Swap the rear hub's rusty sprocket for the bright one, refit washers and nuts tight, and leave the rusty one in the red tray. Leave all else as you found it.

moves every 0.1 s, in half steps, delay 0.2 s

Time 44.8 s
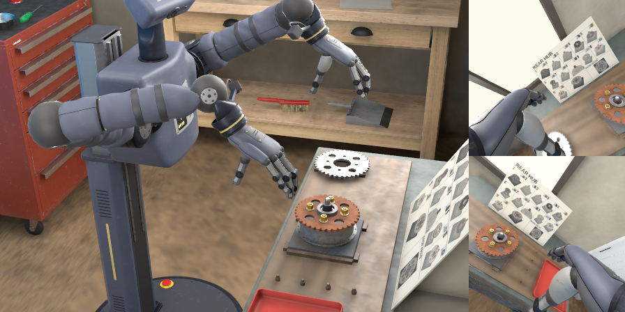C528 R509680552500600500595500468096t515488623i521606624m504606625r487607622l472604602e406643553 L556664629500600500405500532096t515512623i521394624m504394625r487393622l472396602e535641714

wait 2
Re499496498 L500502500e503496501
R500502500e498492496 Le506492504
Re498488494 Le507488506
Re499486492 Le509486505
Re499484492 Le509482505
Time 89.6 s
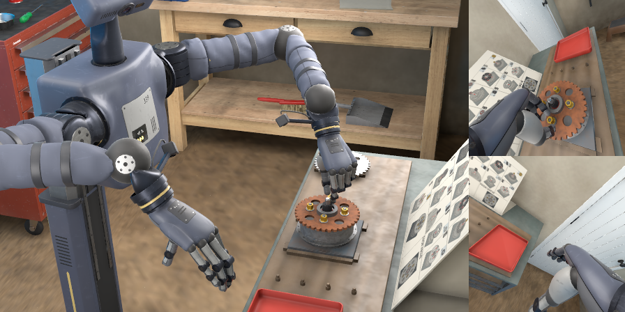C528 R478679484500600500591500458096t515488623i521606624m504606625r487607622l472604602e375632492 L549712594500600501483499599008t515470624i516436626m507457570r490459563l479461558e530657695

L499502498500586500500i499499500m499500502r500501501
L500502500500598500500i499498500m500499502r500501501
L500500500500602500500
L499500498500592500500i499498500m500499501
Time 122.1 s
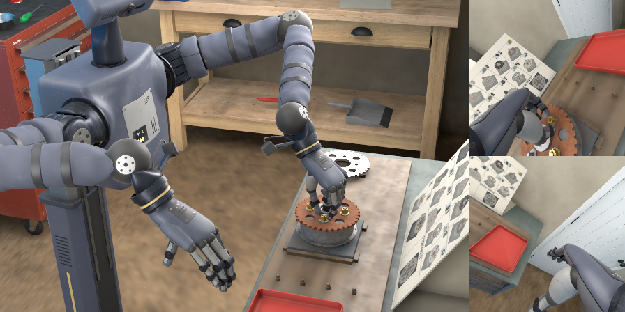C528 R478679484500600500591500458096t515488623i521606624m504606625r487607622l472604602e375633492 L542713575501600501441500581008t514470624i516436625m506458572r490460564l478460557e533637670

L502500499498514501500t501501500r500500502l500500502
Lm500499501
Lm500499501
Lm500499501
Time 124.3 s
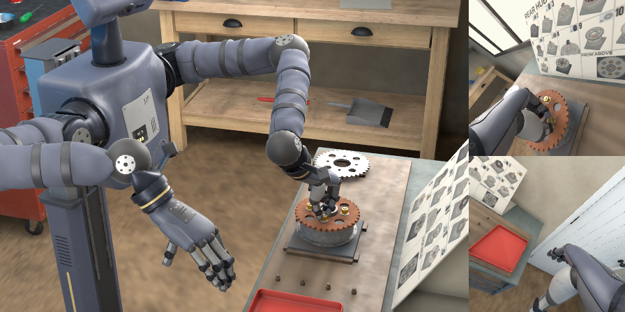C528 R478680484500600500591500458096t515488623i521606624m504606625r487607622l472604602e375632492 L543713575501600500431500427001t514465624i516442625m507456567r490459559l479460554e526644632

Lm500500497r500499498l500499498
hold
hold
L500496500t501493498i501506498
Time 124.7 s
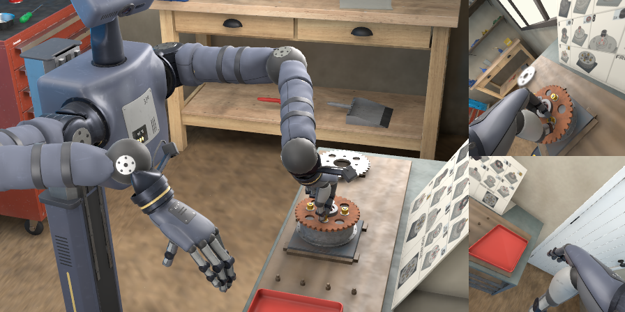C528 R478680484500600500591500458096t515488623i521606624m504606625r487607622l472604602e375632492 L542713575500600500451500413001t515465624i516442625m507456564r490458557l478459552e525647629

L500494500500504500500t499500500i500501500m500500501l500500501
L500494500500524500500t500502500i500499500e502482510
L500496500500550500500t500503500i500498500
L501498502500574500500t501503500i500497500
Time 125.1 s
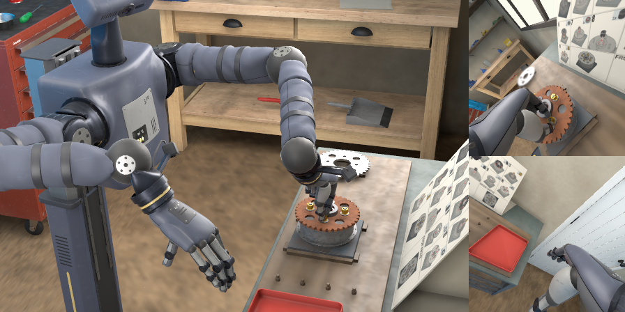C528 R478680484500600500591500458096t515488623i521606624m504606625r487607622l472604602e375632492 L543713574500600500444500417003t514466624i516440625m507456564r490458556l478459552e525645630

L501500502500592500500t500503500e519468559
L501500502500600500500m500500502r500501502l500501501
L498500501498600501500t500502500m500501505l501501504
L498500501498600501500i499499500m500501504r500501506e518486584
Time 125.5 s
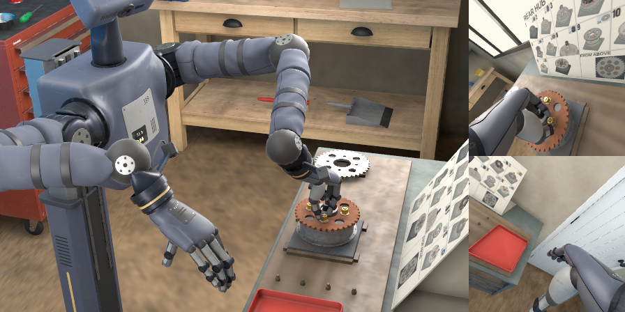C528 R478679484500600500591500458096t515488623i521606624m504606625r487607622l472604602e375632492 L543713574500600501409500459007t515469624i516438625m507456564r490458556l478459552e529639642

L501500502500600500500m500502505r500501504
L501498502500600500500m500501504l500500502e512496590
L501500502498598501500r500500502l500500502
L500500500498588501500m500500502r500500502e504504570
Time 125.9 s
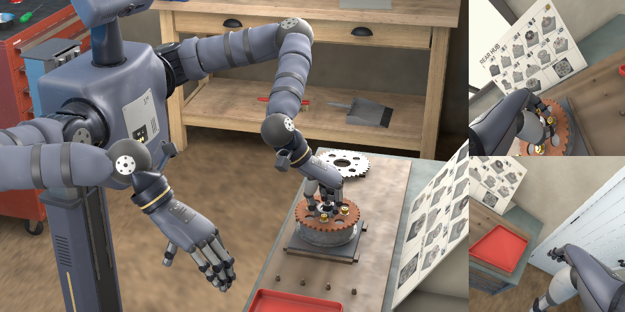C528 R478680484500600500591500458096t515488623i521606624m504606625r487607622l472604602e375632492 L543713575500600501406500533008t515470624i515436625m507458570r490460562l479460556e532637660

L500500500498572501500m499499502l500500502
L502498499498550501500r500500502
L502500499498530501500r500500502
L502500499499514503500m500499502
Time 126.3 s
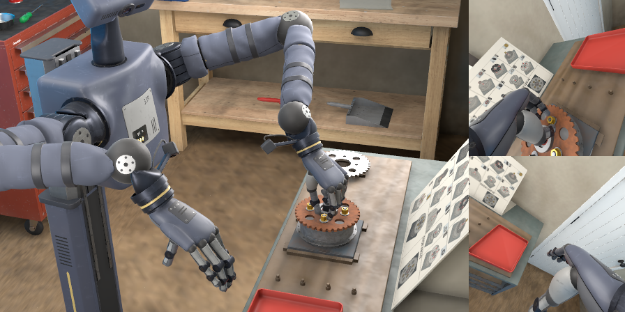C528 R478679484500600500591500458096t515488623i521606624m504606625r487607622l472604602e375632492 L542713575501600500444500583009t515470624i515436626m506457573r490460564l478460559e533638671

Lr500500501l501501501
L501500502500500500500
L500500500
L500500500t501496500i501505500
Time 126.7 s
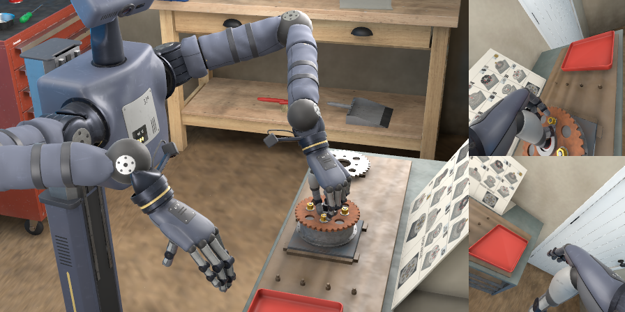C528 R478680484500600500591500458096t515488623i521606624m504606625r487607622l472604602e375632492 L543713575500600500450500586009t515470624i515436626m506457574r490460565l479461559e533638673

L500504500
L500506500t501496500i501506500
L500504500500498500500t500496500i500505500
L500502500500494500500t499500500i500502499
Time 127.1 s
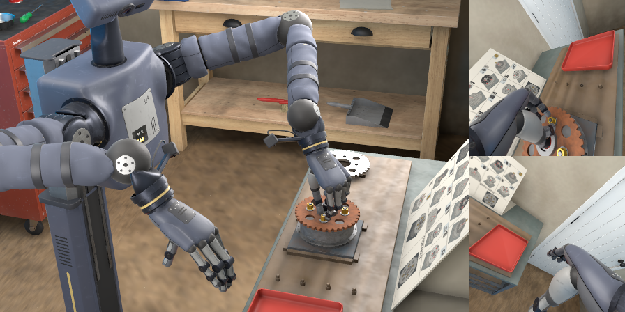C528 R478680484500600500591500458096t515488623i521606624m504606625r487607622l472604602e375632492 L543713575500600500449500586004t515467624i516440626m506456575r490460566l479461560e533639672

L500502500500474500500t501494498i501506497m500500499r500500499l500500499
L501502502500448500500t501489496i502511495m500500497r500500497l500500497e499492472
L501502502500420500500t502486495i502514495l501500497
L498500501502402499500m500500497r500500497e496494424
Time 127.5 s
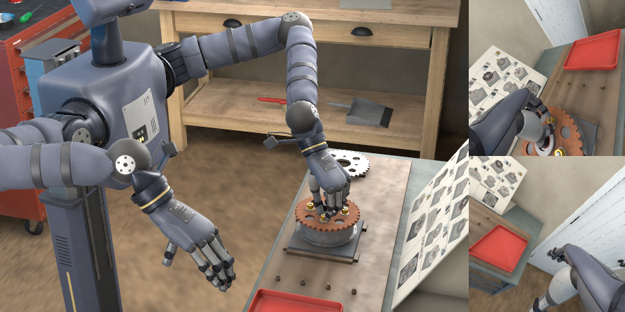C528 R478680484500600500591500458096t515488623i521606624m504606625r487607622l472604602e375632492 L543713575500600500438500578002t515466624i516442625m506456574r491460565l479461559e533638669

L500500500502394499500t501488496m500500497r500500497l501499497
L500500500500392500500m500500497e485500404
L500500500500392500500m500500497r499500497
L500500500502392499500m500500497r499500497l500500498
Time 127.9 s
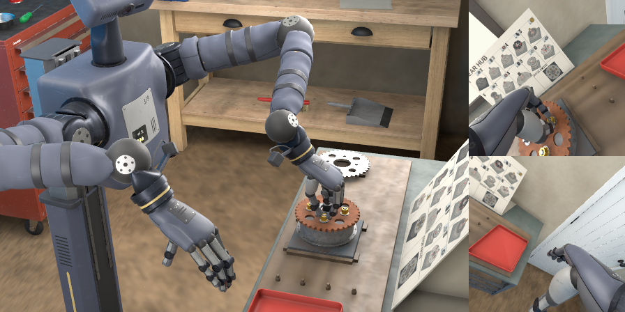C528 R478680484500600500591500458096t515488623i521606624m504606625r487607622l472604602e375632492 L543714575500600500400500507001t515465624i516442625m506456570r491460561l480460555e531638652

L499500498503392501500e477524414
L499500498501396502500i502512496m500500497r500499498l500500498
L500500500500412500500
L500500500500432500500m500500497r500499499l500499499
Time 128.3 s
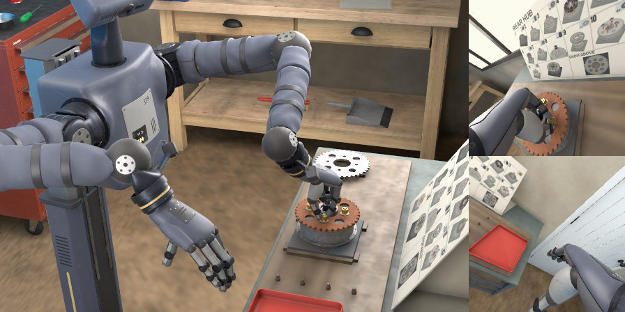C528 R478680484500600500591500458096t515488623i521606624m504606625r487607622l472604602e375632492 L543713575500600500425500433001t514466624i516442625m506456567r490460558l479460553e527643635

L500500500500462500500
Lt503488496m500499498r500499499l500499499
L500500500500498500500
hold
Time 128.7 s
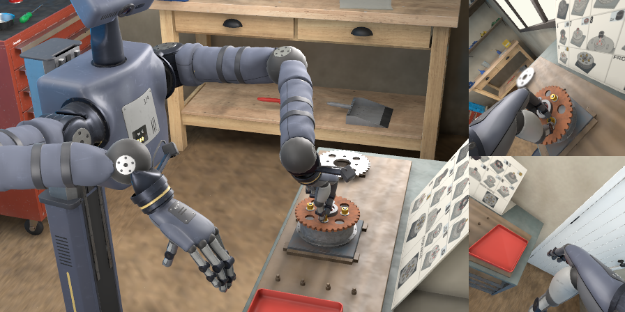C528 R478680484500600500591500458096t515488623i521606624m504606625r487607622l472604602e375632492 L543713575500600500450500413002t514466624i516442625m507456564r490459557l478459552e525647630

Lt502491497i502509496r500499499
L500498500t500497499i500503499r499500500
L500494500500504500500t500501500i500499500r500501500
L500494500500524500500t500502500i500498500e503482512
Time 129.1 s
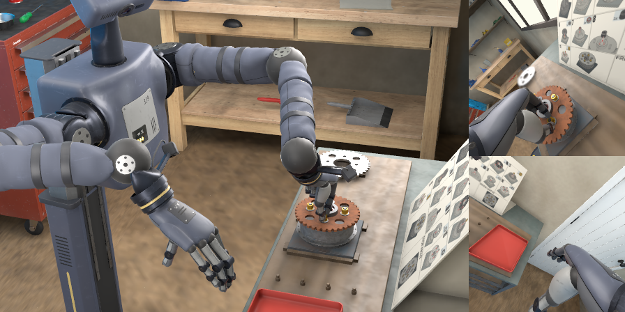C528 R478680484500600500591500458096t515488623i521606624m504606625r487607622l472604602e375632492 L543713575500600500450500413003t515466624i516442625m507455563r490458556l478459551e525647629

L500496500500550500500t500504500i500497500
L500500500501574502500
L500500500501592502500t500501500i499497500m500501501r500500501l500500501e518470558
L501500502498600501500t500500501m500500502r500500504l500500503
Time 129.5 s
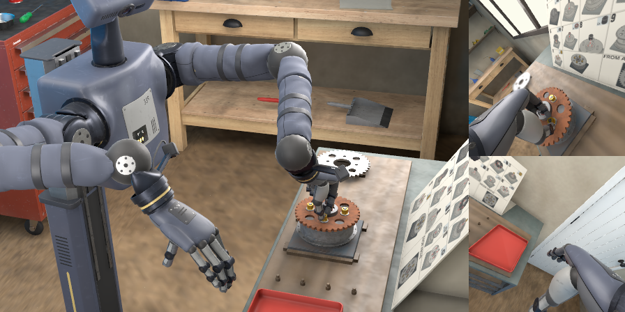C528 R478680484500600500591500458096t515488623i521606624m504606625r487607622l472604602e375632492 L543713574500600501424500435008t515469624i516439625m507455563r490459556l478459551e527643635

R501498502 L499500503498600501500t500500501i499498500m500501504r500501504l500501503e521478580
L499500503500600500500t500501500m500501508r500500506l501502506
L501500502500600500500t500501500e515492587
L500500500498602501500m500499504r500500504l501501504
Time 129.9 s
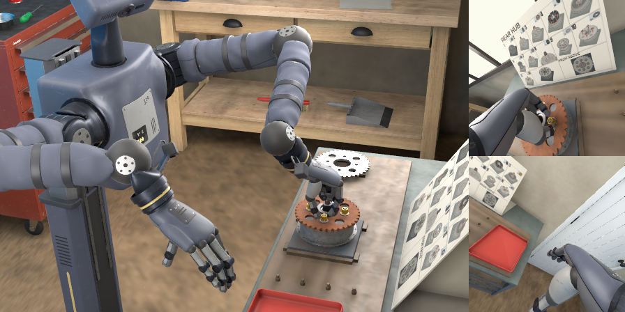C528 R478679484500600500591500458096t515488623i521606624m504606625r487607622l472604602e375632492 L543713575500600501400500495009t515469624i515436625m507456566r490460560l478460554e531638651

L500498500498598501500m500500502l500500502e507502584
L501500502498586501500m500500502r500500502
L502498499498572501500
L502500499498550501500m499500502
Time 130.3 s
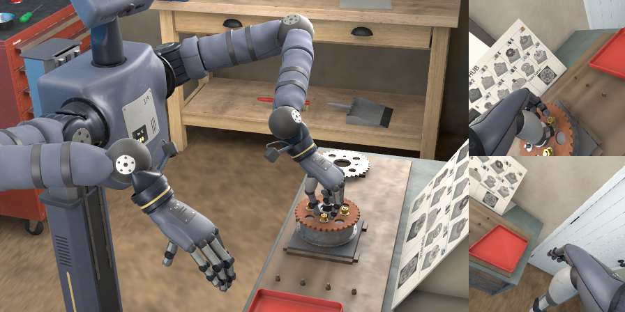C528 R478679485500600500591500458096t515488623i521606624m504606625r487607622l472604602e375632492 L542713575500600501428500570009t515470624i515436625m507457572r490460565l479461559e533638668

L502500499498530501500
L500500500499514503500e499496507
L500500500
L500500500500500500500
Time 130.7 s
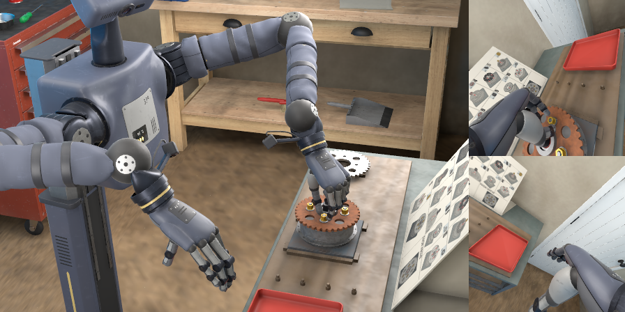C528 R478679484500600500591500458096t515488623i521606624m504606625r487607622l472604602e375632492 L543713575500600500449500586009t515470624i515436625m506457574r490460566l479461559e533639673

hold
Lt500496500i500504500
L500504500t500495500i500505500
L500506500
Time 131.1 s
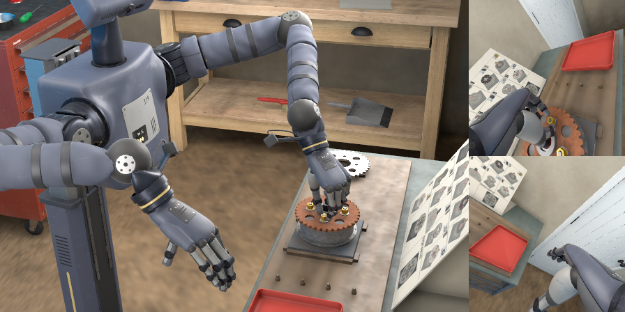C528 R478679484500600500591500458096t515488623i521606624m504606625r487607622l472604602e375632492 L543713575500600500449500586008t515470624i515436625m506457574r490460566l479461559e533638672

Lt500496500i500505500
L500502500500494500500t501500500i501505500
L500502500500472500500t501496499i501504499
L501502502500446500500t501491497i501508497m500500497r500500498l500500498
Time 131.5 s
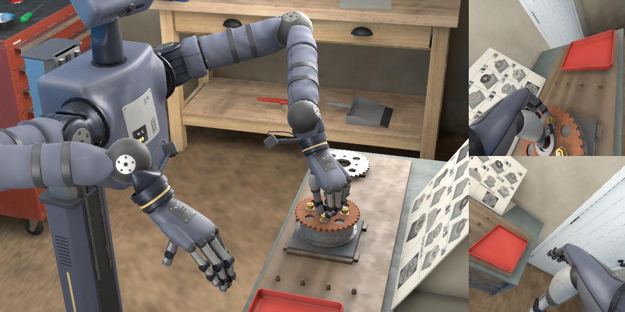C528 R478679484500600500591500458096t515488623i521606624m504606625r487607622l472604602e375632492 L543713575500600500448500585003t515467625i516441626m506457574r490460566l479461559e533639672

L499502503502422499500t502485495i502513494r500500497l501500497e499492451
L498500501502402499500m501500497
L500500500500394500500t501486496i502515495m501500497r500500497l501499497e491498406
L500500500500392500500m500500497r500500497
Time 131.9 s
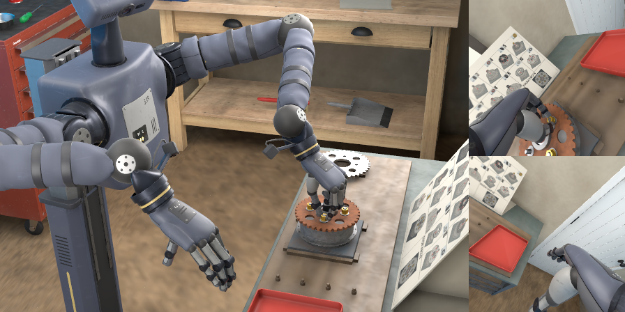C528 R478679484500600500591500458096t515488623i521606624m504606625r487607622l472604602e375632492 L543714575500600500407500536001t515465624i516442625m506456571r491460563l479461557e533638662

L500500500502392499500i502514495m500500497l500500498e482506406
L500500500502392499500m500500497r499500497l500500498
R500500500 L500500500502392499500
L500500500500396500500m500500497r500499497l500499498e479530429
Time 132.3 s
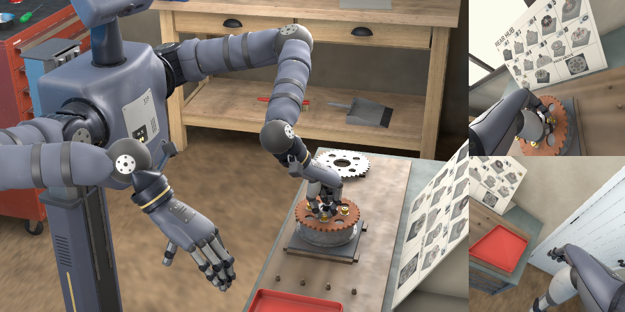C528 R478679484500600500591500458096t515488623i521606624m504606625r487607622l472604602e375632492 L543713575500600500409500458001t514465624i516443625m507456568r490460559l479460554e530640643

L500500500501412502500
L500500500501432502500t503485495m500500497r500499498l500499498e482514458
L500500500500462500500
hold
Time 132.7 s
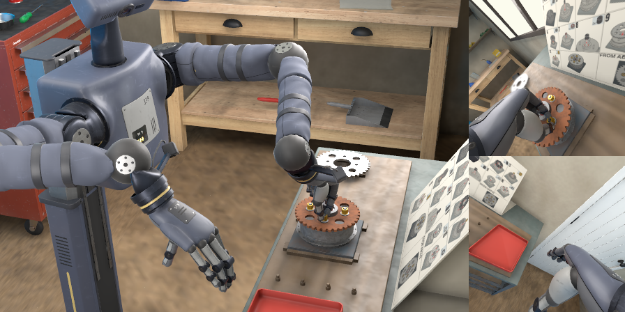C528 R478680484500600500591500458096t515488623i521606624m504606625r487607622l472604602e375632492 L543713575500600500446500416001t514465624i516442625m507456565r490459557l479459552e526646630

Lm500499498r500499499l500499499
L500500500500500500500
Lt502489497i502510497m500499499
L500498500t501496499i501503499m500501501l500501500
L500494500500504500500t500501500i500499500m500501501r500501501l500501501
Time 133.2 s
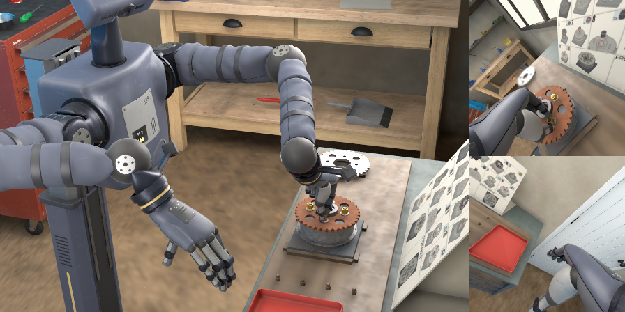C528 R478679484500600500591500458096t515488623i521606624m504606625r487607622l472604602e375632492 L543713575500600500451500413002t515465624i516442625m507455563r490458556l478458550e525646629

L500494500500524500500t500502500i500498500m500501501
L500496500500550500500t500503500i499497500
L501498502500574500500t500504500i499497500e513468542
L501500502500592500500
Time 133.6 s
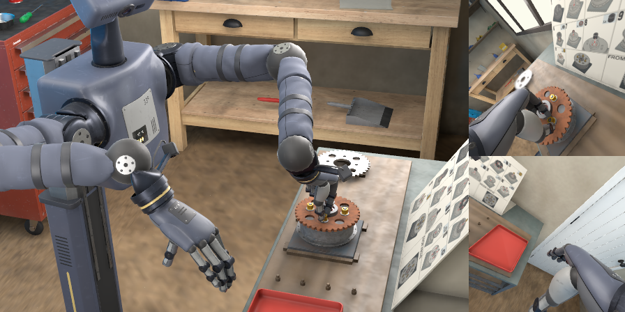C528 R478680484500600500591500458096t515488623i521606624m504606625r487607622l472604602e375632492 L543713574500600500430500429005t515468624i516439626m507456564r490459557l478459551e526644632

L501500502500600500500m500501505r500501502l500500502
L500500500500600500500i500499500m500500504r500501506l501501503e519478575
L500500500500600500500m500500504l501503504
L498500501501602502500m499500506l501501505e516490589
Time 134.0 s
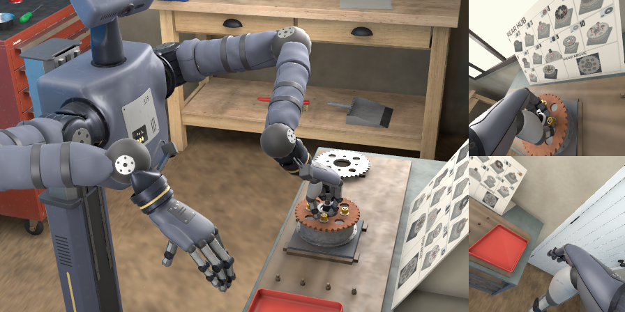C528 R478680484500600500591500458096t515488623i521606624m504606625r487607622l472604602e375632492 L543713574500600500400500495009t515470624i515436626m507457567r491460561l478460554e530637646

L499500503499600503500r500500502
L501498502498598501500m500500505r500500502l500499503e508504586
L501500502498586501500r500500502l500500502
L502498499498570501500r500500502
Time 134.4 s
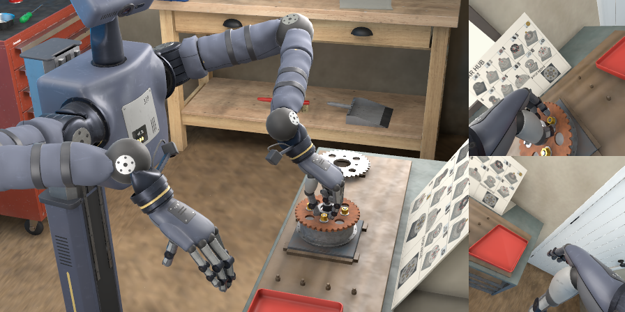C528 R478679484500600500591500458096t515488623i521606624m504606625r487607622l472604602e375632492 L542713575500600501418499558009t515470624i515436626m506457573r491460564l479460558e532637664

L502498499498550501500e500502530
L502500499498532501500
L502500499498516501500
hold
